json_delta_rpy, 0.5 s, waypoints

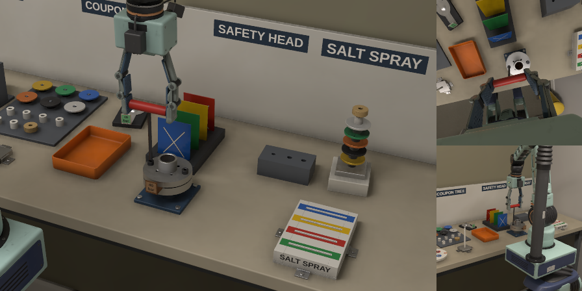R 405 -135 190, 1 -1 -100, 1 -100 1, 78. Base. Camera -573 -648 775, 80 30 -52, 37 -93 3

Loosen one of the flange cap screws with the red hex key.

{"arm": {"position": {"x": -0.5, "y": -0.1, "z": -6.7}, "grip": 0.49}, "base": {"forward": -0.2, "left": 0.1, "turn_left": 0.0}}
